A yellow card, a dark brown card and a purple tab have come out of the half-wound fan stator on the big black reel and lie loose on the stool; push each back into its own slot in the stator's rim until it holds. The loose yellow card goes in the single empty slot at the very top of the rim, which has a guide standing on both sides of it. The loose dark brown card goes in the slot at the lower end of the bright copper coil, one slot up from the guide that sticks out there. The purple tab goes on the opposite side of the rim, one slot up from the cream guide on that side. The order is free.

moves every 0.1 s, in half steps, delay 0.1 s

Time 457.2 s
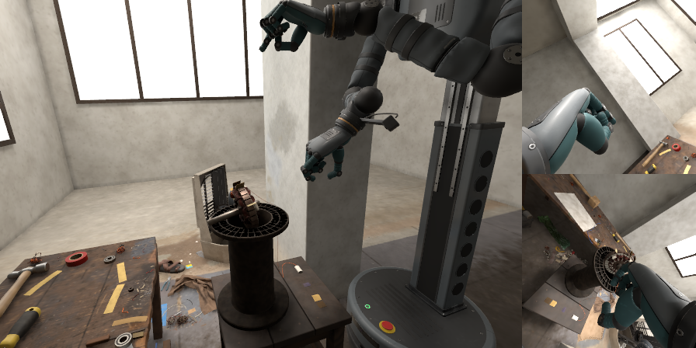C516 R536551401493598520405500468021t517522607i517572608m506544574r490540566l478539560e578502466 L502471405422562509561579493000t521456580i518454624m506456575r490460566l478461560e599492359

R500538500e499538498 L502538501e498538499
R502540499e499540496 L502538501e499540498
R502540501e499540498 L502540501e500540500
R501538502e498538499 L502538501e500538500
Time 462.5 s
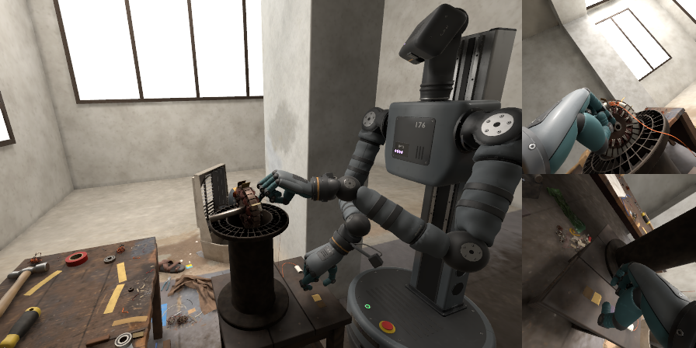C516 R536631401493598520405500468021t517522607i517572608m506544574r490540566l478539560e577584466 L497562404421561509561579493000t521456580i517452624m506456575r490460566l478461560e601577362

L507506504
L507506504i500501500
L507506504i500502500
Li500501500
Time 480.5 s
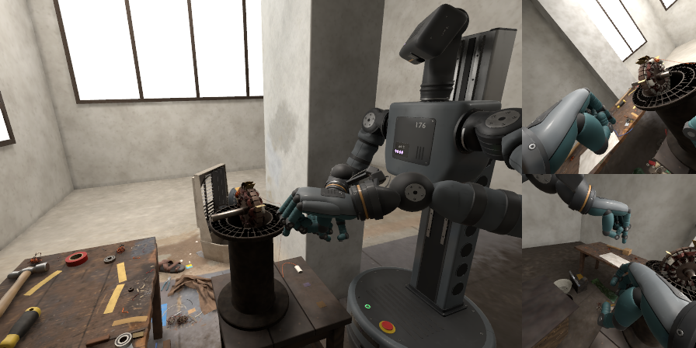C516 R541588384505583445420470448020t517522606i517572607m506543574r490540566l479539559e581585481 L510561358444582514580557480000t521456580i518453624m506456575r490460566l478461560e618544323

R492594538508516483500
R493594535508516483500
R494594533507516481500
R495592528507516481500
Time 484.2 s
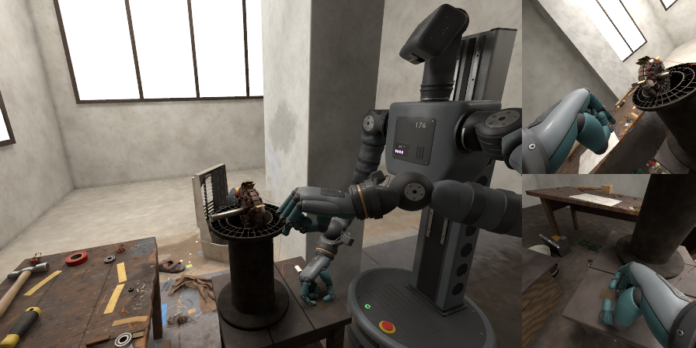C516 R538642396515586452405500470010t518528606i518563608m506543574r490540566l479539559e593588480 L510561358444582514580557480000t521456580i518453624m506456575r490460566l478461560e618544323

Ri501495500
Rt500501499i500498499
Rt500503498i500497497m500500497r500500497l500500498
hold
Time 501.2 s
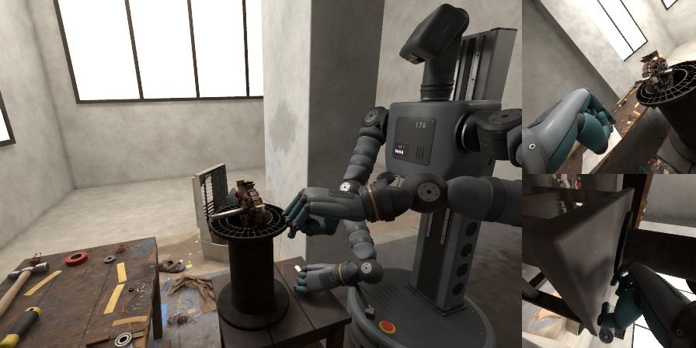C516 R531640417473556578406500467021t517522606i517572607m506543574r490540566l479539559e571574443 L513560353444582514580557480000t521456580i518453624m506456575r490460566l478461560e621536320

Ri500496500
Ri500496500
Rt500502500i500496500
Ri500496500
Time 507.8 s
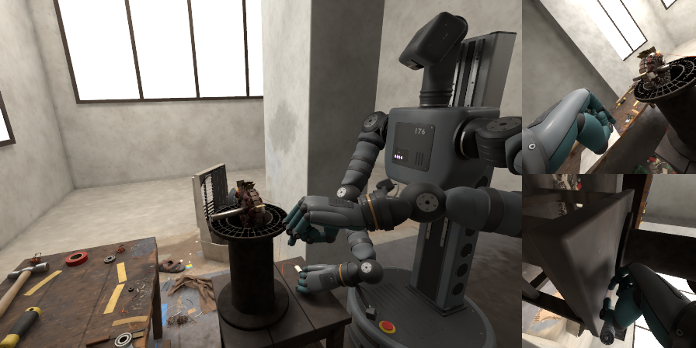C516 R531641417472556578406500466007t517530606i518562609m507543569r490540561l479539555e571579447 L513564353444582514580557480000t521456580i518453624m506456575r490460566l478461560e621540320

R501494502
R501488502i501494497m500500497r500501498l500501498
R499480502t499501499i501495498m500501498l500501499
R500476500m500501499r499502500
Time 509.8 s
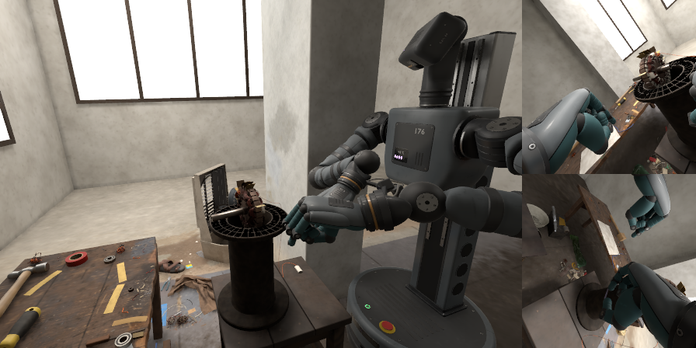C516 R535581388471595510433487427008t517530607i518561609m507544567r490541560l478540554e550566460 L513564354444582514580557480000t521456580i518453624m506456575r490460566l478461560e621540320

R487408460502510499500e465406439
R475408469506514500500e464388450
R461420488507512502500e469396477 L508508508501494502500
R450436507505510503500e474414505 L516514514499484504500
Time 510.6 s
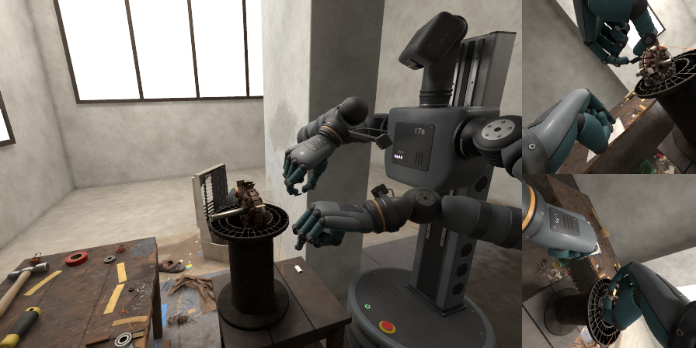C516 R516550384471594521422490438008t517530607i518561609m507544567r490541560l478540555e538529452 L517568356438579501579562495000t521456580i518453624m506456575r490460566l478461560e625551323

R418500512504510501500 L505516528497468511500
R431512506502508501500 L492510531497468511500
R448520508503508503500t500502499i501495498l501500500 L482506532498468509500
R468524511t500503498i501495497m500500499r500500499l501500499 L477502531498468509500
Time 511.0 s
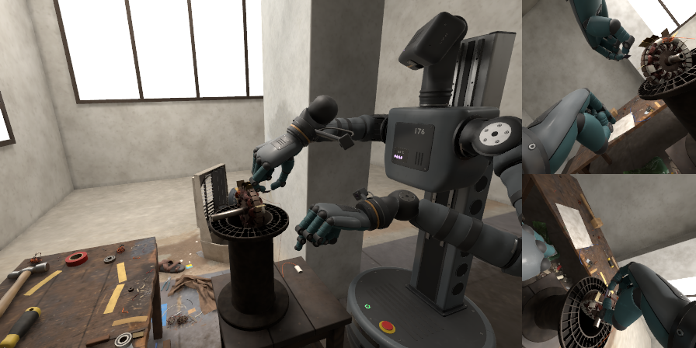C516 R499551386473593526418491444008t517530607i518561609m507544567r490541560l478540555e537524453 L517571362434573484572568514000t521456580i518453624m506456575r490460566l478461560e622568333

R485522512501502502500t500502498 L474498528496468509500
R494512510i501496498 L472496528496468509500
Rt499501499m500500501l500500501 L472496528497466511500
R502500501r500500501 L474496528497468511500
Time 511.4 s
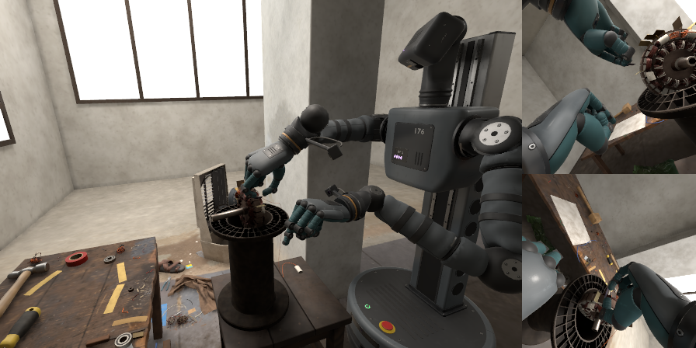C516 R496554388472592527417491445008t518530606i518562609m507544567r490541559l479540554e537526454 L511571367435568467562573529000t521456580i518453624m506456575r490460566l478461560e610579350

L476496525496472509500
L488496516497484505500
hold
hold
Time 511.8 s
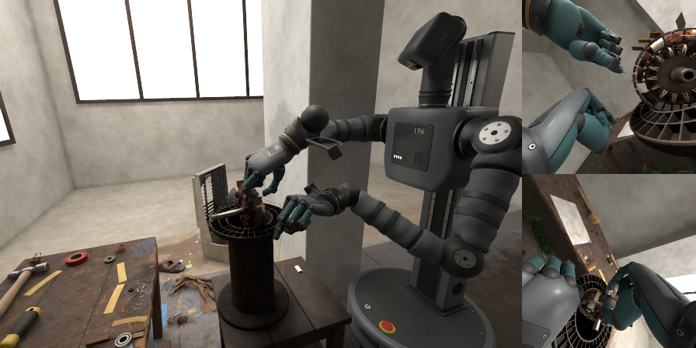C516 R496554388472592527417491445008t517530607i518561609m507544568r490541560l478540555e537526454 L507570371438564455552577538000t521456580i518453624m506456575r490460566l478461560e601582364

L500500500500500500500
L500500500
R501500502502500501500
R501502504509502502500
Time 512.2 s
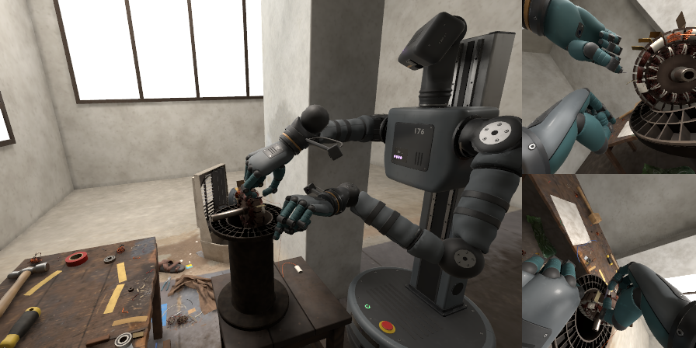C516 R496554388472592527417491445008t517530607i518561609m507544568r490541560l478540555e537526454 L507570371438564455552577538000t521456580i518453624m506456575r490460566l478461560e601582364

R502504506515504502500
R500506506511502503500
R500506506
hold
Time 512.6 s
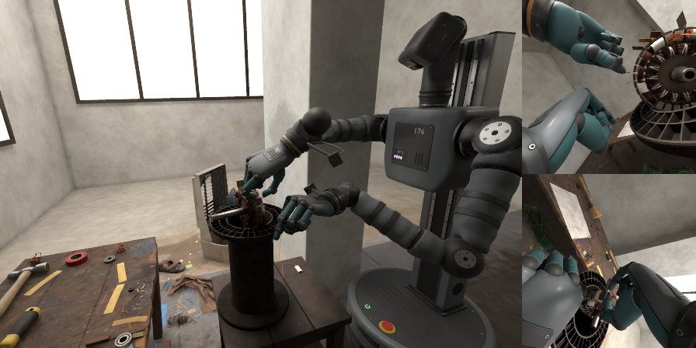C516 R495556389471589535416494446008t517530607i518561609m507544568r490541560l478540555e538525452 L507570371438564455552577538000t521456580i518453624m506456575r490460566l478461560e601582364

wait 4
R501500502
hold
R499502502
hold
hold
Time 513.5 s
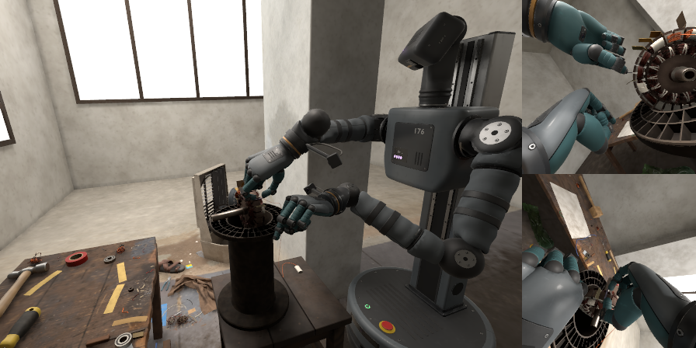C516 R495556390471589535416494446008t517530607i518561609m507544568r490541560l478540555e538526452 L507570371438564455552577538000t521456580i518453624m506456575r490460566l478461560e601582364

R501500504
R501502504
R501502504
hold
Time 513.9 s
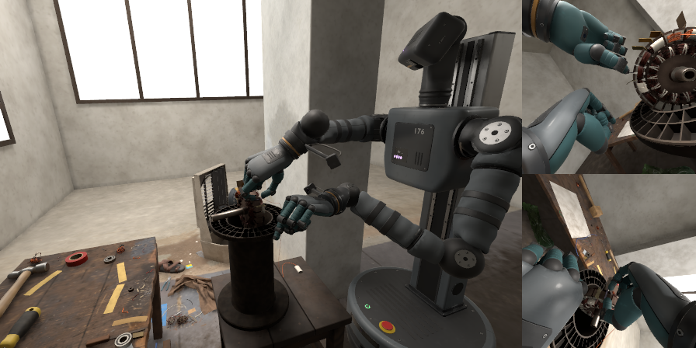C516 R495557390471589535416494446008t517530607i518561609m507544568r490541560l478540555e538526453 L507570371438564455552577538000t521456580i518453624m506456575r490460566l478461560e601582364

hold
hold
R501500502
hold
R499502504
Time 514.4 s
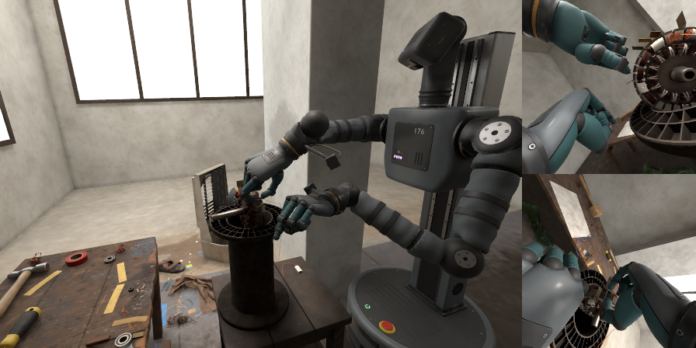C516 R495557391471589535416494446007t517530607i518561609m507544568r490541560l478540555e537526453 L507570371438564455552577538000t521456580i518453624m506456575r490460566l478461560e601582364

Rt501502499i500497499
hold
hold
Rt500498501i500501500m500500502r500500501l501499501
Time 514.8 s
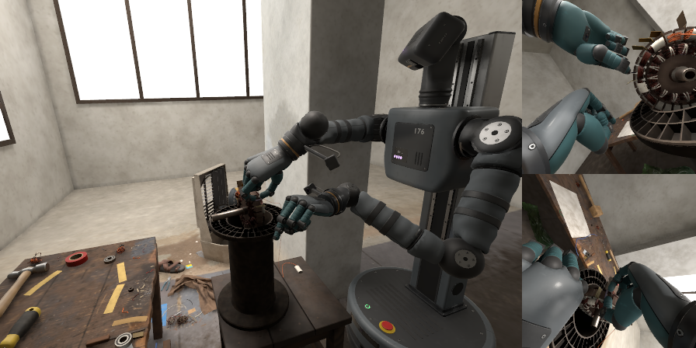C516 R494557391471589535416494446004t518532605i518558607m507544568r490541560l478540555e537526453 L507570371438564455552577538000t521456580i518453624m506456575r490460566l478461560e601582364

Rt499494501i499507500r500499503l501499503
Rt499493502i498511500m500500502r500498504l500499504
Rt500493501m500500502l500499504
Rt500496500i499505500m500499505r500500502l500500502
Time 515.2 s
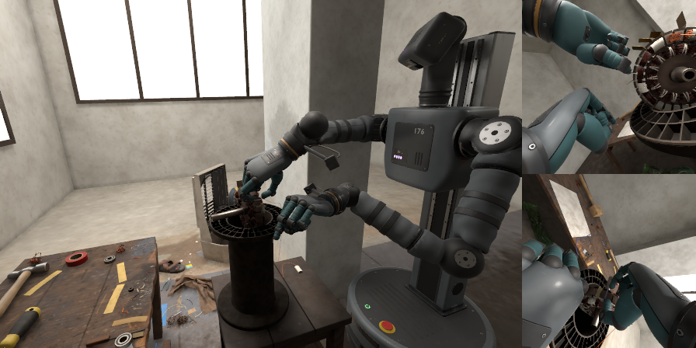C516 R494557391471589535416494446014t517526607i517567608m507544570r490540564l479539558e537526453 L507570371438564455552577538000t521456580i518453624m506456575r490460566l478461560e601582364

Ri500502500r500500502
Rr500501501
hold
hold
R504494499
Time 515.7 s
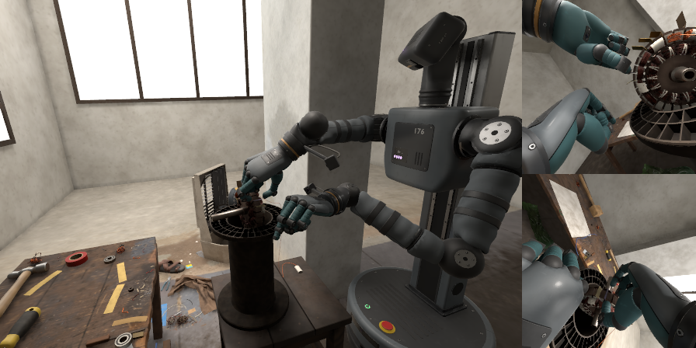C516 R494557391471589535416494446018t517523606i517570608m507543574r490540566l479539559e537526453 L507570371438564455552577538000t521456580i518453624m506456575r490460566l478461560e601582364

R505486496
R508478492
R511474487498500501500
R513478488485504506500
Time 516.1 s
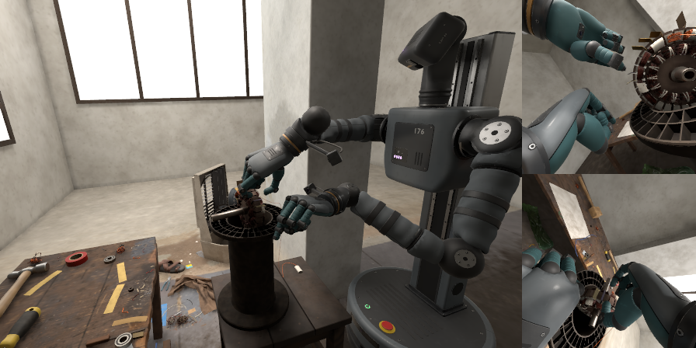C516 R495554389471589534416494446018t517523606i517570608m507543574r490540566l479539559e538525452 L507570371438564455552577538000t521456580i518453624m506456575r490460566l478461560e601582364

R512486491472508512500
R511490493469510515500
R512490491469508515500e495510518
R514490490469508515500e496516518
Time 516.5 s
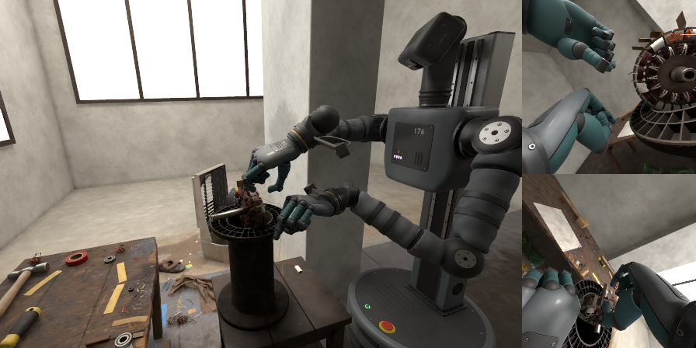C516 R498551386464592518415476454018t517523606i517570608m507543574r490540566l479539559e537527454 L507570371438564455552577538000t521456580i518453624m506456575r490460566l478461560e601582364

R512490491468508513500e497518513
R509496494481506507500
hold
R502498499500500500500
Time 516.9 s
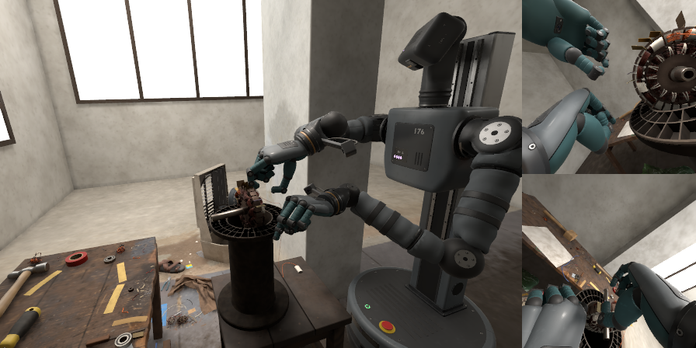C516 R499550384458591504415462463018t517523606i517570608m507543574r490540566l479539559e536529457 L507571371438564455552577537000t521456580i518453624m506456575r490460566l478461560e601582364

hold
hold
Rt513507503i499509505m499500506r500500502
Rt536525500i500531509m498511531r500498515l500499506
Rt547544489i502555500m497554550r496523547l496508530
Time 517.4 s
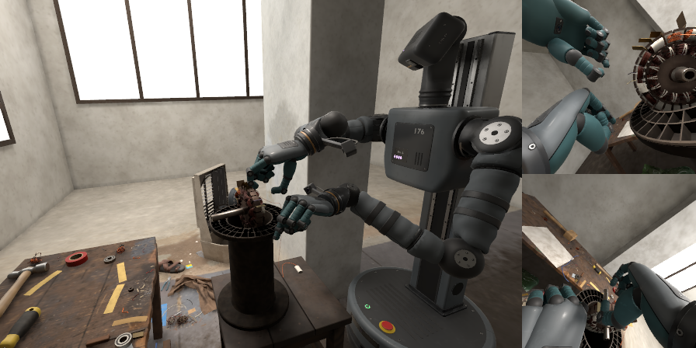C516 R499550384458591504415462463018t525527609i516576611m506543579r490540567l479539560e536529457 L507570371438564455552577538000t521456580i518453624m506456575r490460566l478461560e601582364

Rt536557475i507555489m498597528r493574548l487542544
Rt507557467i509535486m500597494r492604512l480577522
Rt491540473i508518488m501558476r496580484l482570498
Rt489518488i504506494m501511492r500526487l495537487
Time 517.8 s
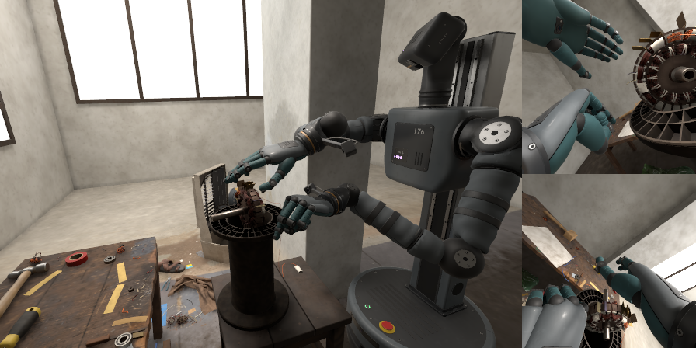C516 R499550384458591504415462463031t565597577i525638603m504649607r482636606l460608598e536529457 L507570371438564455552577538000t521456580i518453624m506456575r490460566l478461560e601582364

Rt494502500i498492507m500495504r501502498l500513490
R502500501t496486511i491462524m499455520r501479513l502498502
Rt488471514i491431527m500412501r504430510l507462513
Rt477459508i495425514m502408464r506407475l515427496
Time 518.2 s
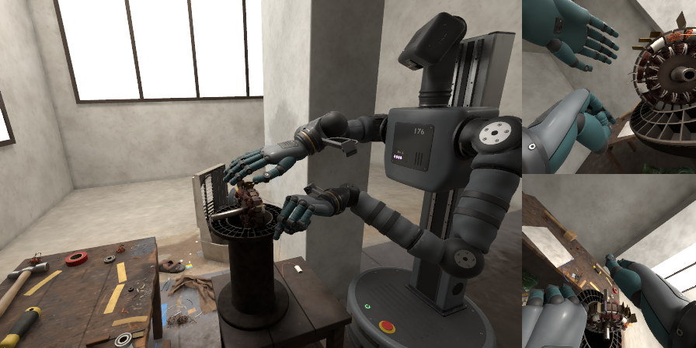C516 R499550384458591504415462463010t556594582i520617618m503621623r483625612l460615593e536529457 L507570371438564455552577538000t521456580i518453624m506456575r490460566l478461560e601582364

Rt469459497i500444501m503444454r506430450l515431467
Rt477471493i501474496r503473454l504462457
Rt486486495i500493498m500497491l505492474
Rt493493497m500499494r500500494l504500491
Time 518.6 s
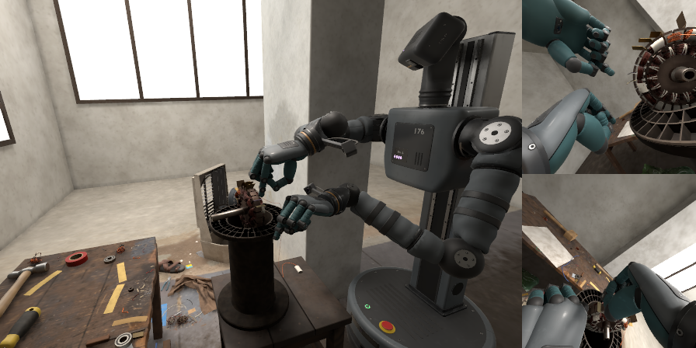C516 R499550384458591504415462463000t527548584i517551625m506544580r490540570l475539565e536529457 L507570371438564455552577538000t521456580i518453624m506456575r490460566l478461560e601582364

R501500502t497498498i500501500m500500495l502500497
R498512507i500498500
R495526512t499499498
R495528514t499499499
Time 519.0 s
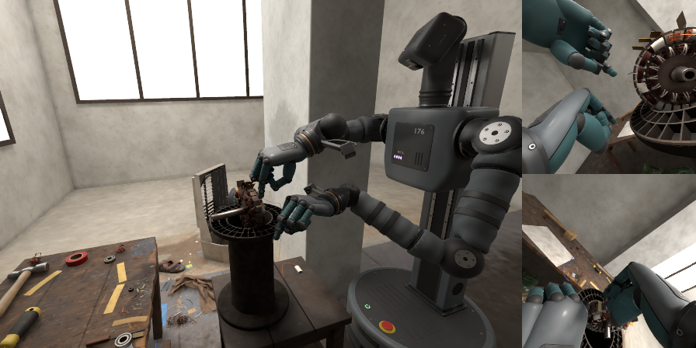C516 R499552385458591504415462463000t522545581i517549625m506544575r490540566l478539560e536530458 L507570371438564455552577538000t521456580i518453624m506456575r490460566l478461560e601582364

R497520511i500498500
R499510504
Ri500499500
hold
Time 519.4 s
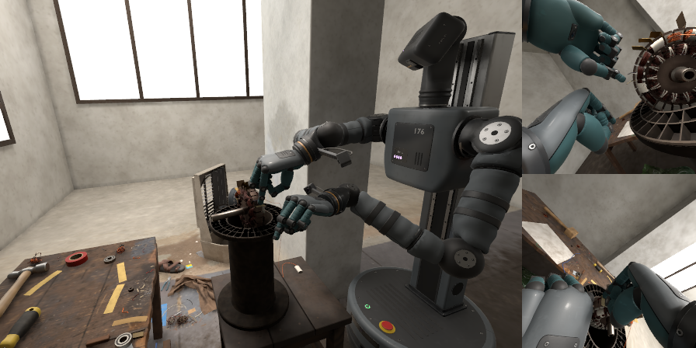C516 R498556386458591504415462463000t521544580i517547624m506544575r490540566l478539560e536533460 L507570371438564455552577538000t521456580i518453624m506456575r490460566l478461560e601582364

R502498501
Ri500501500
R500500506
R496502509
R496500509
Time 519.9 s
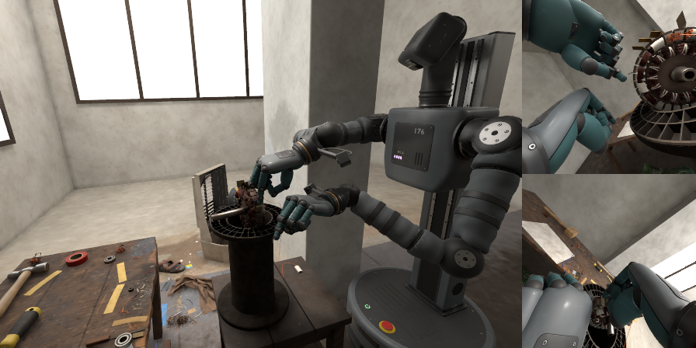C516 R497556387458591504415462463000t521544580i517548624m506544575r490540566l478539560e536533461 L507570371438564455552577538000t521456580i518453624m506456575r490460566l478461560e601582364

R498496507
R500494506
R499492504i499503501
R499494504
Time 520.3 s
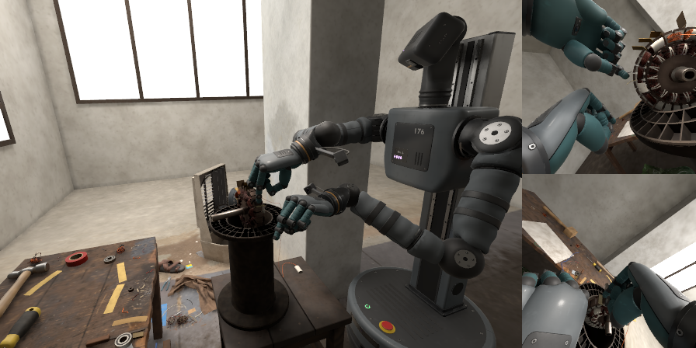C516 R497555388458591504415462463000t521544580i517548624m506544575r490540566l478539560e536533462 L507570371438564455552577538000t521456580i518453624m506456575r490460566l478461560e601582364

hold
hold
hold
hold
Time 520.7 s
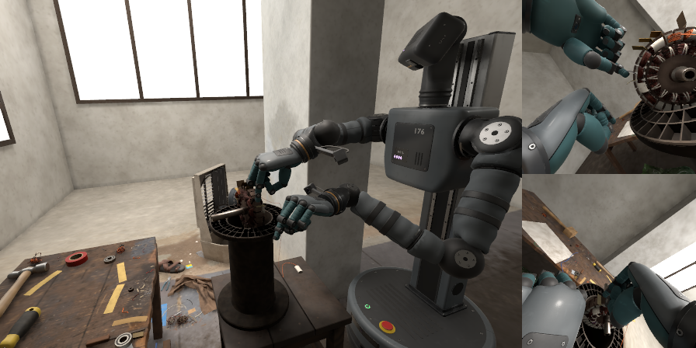C516 R497555388458591504415462463000t521544580i517549625m506544575r490540566l478539560e536533462 L507570371438564455552577538000t521456580i518453624m506456575r490460566l478461560e601582364

Ri500501500
R502498501
R504496499
R506494492i500497499
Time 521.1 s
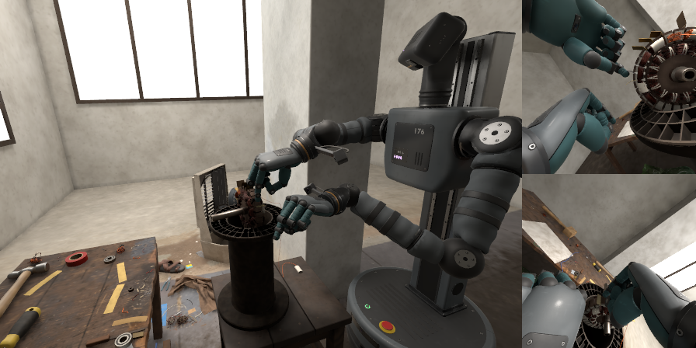C516 R497555388458591504415462463000t521544580i517549624m506544575r490540566l478539560e536533462 L507570371438564455552577538000t521456580i518453624m506456575r490460566l478461560e601582364

R508494490
Ri500499500
Ri500500501
hold
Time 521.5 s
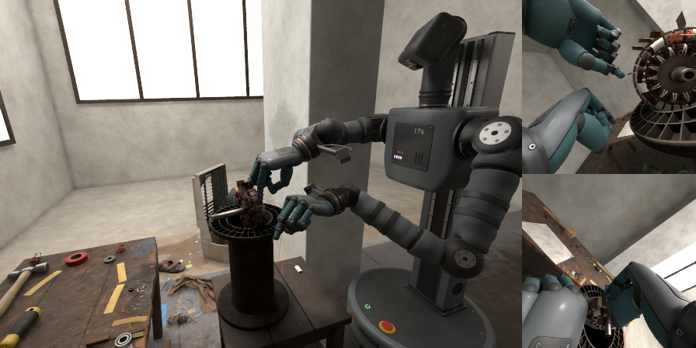C516 R498554387458591504415462463000t521544580i517548624m506544575r490540566l478539560e536532461 L507570371438564455552577538000t521456580i518453624m506456575r490460566l478461560e601582364

hold
hold
R502500499
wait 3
R502484501500506500500
